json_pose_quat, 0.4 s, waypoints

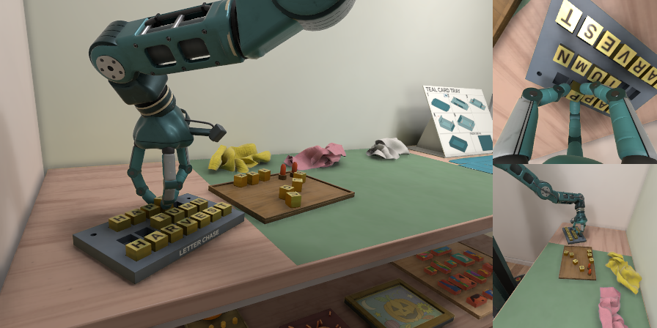R 550 137 43, 0 0 -100, -14 99 0, 21, tips 0 -17 152, 16 9 152, -18 11 153. Camera 109 419 248, 64 -72 -26, -73 -68 6
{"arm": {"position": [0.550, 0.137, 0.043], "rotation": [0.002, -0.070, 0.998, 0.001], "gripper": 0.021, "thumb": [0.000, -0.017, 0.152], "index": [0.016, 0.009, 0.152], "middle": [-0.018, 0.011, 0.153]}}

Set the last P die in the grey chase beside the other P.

{"arm": {"position": [0.548, 0.137, 0.041], "rotation": [0.001, -0.070, 0.998, 0.000], "gripper": 0.006, "thumb": [0.000, -0.013, 0.150], "index": [0.003, 0.007, 0.148], "middle": [-0.001, 0.006, 0.146]}}
